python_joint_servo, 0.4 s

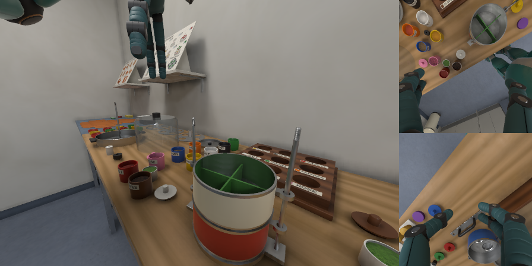R joints 66 105 -61 112 103 -83 -24, 346 -459 135, -4 -3 -100, 66 75 -5, 46, tips 0 -32 146, 12 31 147, -12 31 147. L joints 81 96 -37 127 -58 107 -66, 289 307 286, -1 1 -100, -57 -82 0, 126, tips 0 82 142, 12 -81 143, -12 -81 142. Torso joints 483. Base. Head 46 14. Camera 173 67 229, 68 70 -25, 72 -70 0
right.servo_j([1.148, 1.841, -1.073, 1.956, 1.798, -1.445, -0.423])
right.gripper.move(0.046)
right.move_thumb(0.000, -0.032, 0.146)
right.move_index(0.012, 0.031, 0.147)
right.move_middle(-0.012, 0.031, 0.147)
left.servo_j([1.411, 1.670, -0.643, 2.211, -1.020, 1.870, -1.147])
left.gripper.move(0.126)
left.move_thumb(0.000, 0.082, 0.142)
left.move_index(0.012, -0.081, 0.143)
left.move_middle(-0.012, -0.081, 0.142)
torso.move(0.483)
base.move(0.000, 0.000, 0.000)
head.move(0.800, 0.249)

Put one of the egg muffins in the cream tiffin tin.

right.servo_j([1.039, 1.906, -1.129, 1.722, 1.833, -1.354, -0.730])
left.servo_j([1.412, 1.668, -0.644, 2.210, -1.021, 1.872, -1.146])
left.move_thumb(0.000, 0.083, 0.142)
left.move_middle(-0.012, -0.081, 0.143)
head.move(0.798, 0.249)
